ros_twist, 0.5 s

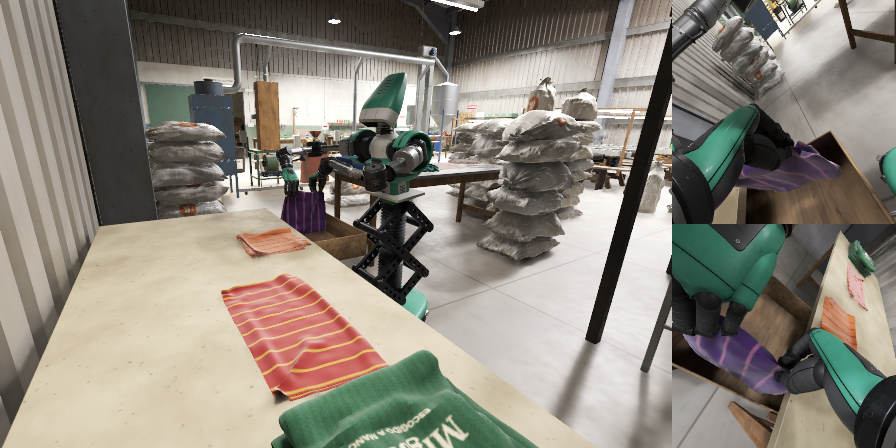R 490 -173 918, 0 -11 -99, 2 99 -11, 0, tips 15 37 125, 22 50 126, 5 51 127, -13 47 121, -27 49 109. L 344 -169 916, 0 -16 -99, 1 99 -16, 0, tips 12 -38 124, 22 -49 125, 1 -50 126, -12 -48 122, -27 -49 109. Base. Camera 1116 1373 1268, -47 -83 -29, -87 49 1

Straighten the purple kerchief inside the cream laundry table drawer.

right_twist: {linear: {x: 0.000, y: 0.000, z: 0.000}, angular: {x: 0.00, y: 0.00, z: 0.00}}
right_gripper: {position: 0.000}
right_thumb: {thumb_x: 0.000, thumb_y: 0.000, thumb_z: 0.000}
right_index: {index_x: 0.000, index_y: 0.000, index_z: 0.000}
right_middle: {middle_x: 0.000, middle_y: 0.000, middle_z: 0.000}
right_ring: {ring_x: 0.000, ring_y: 0.000, ring_z: 0.000}
right_little: {little_x: 0.000, little_y: 0.000, little_z: 0.000}
left_twist: {linear: {x: 0.000, y: 0.000, z: 0.000}, angular: {x: 0.00, y: 0.00, z: 0.00}}
left_gripper: {position: 0.000}
left_thumb: {thumb_x: 0.000, thumb_y: 0.000, thumb_z: 0.000}
left_index: {index_x: 0.000, index_y: 0.000, index_z: 0.000}
left_middle: {middle_x: 0.000, middle_y: 0.000, middle_z: 0.000}
left_ring: {ring_x: 0.000, ring_y: 0.000, ring_z: 0.000}
left_little: {little_x: 0.000, little_y: 0.000, little_z: 0.000}
cmd_vel: {linear: {x: 0.000, y: 0.000}, angular: {z: 0.000}}
